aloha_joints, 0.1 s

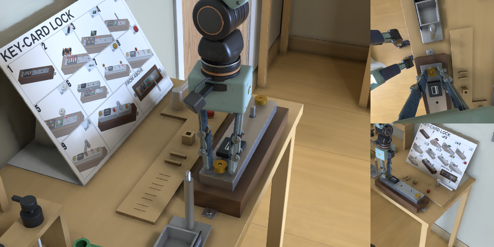R joints 19 25 -1 125 0 30 -104, 393 -133 90, 0 -1 -100, 100 -9 0, 32. Torso joints 368. Base. Camera 282 591 668, 19 -80 -56, -98 -21 -3
[0.328, 0.431, -0.017, 2.184, -0.006, 0.529, -1.821, 0.23, 0.368, 0.000, 0.000, 0.000]

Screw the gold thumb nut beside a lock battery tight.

[0.360, 0.429, 0.019, 2.186, -0.036, 0.526, -1.934, 0.12, 0.368, 0.000, 0.000, 0.000]
